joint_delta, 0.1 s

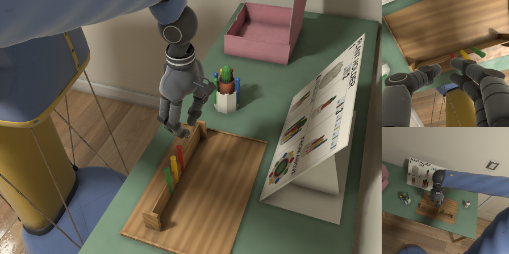R joints 124 38 -116 130 -69 18 -62, 579 -154 181, -1 1 -100, -47 -88 -1, 14, tips 0 -19 177, 15 18 178, -15 18 178. Torso joints 614. Camera 789 -773 806, -22 68 -70, 97 26 -5

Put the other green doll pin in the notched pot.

R501557475527482479571499t500500500i500500500m500500500
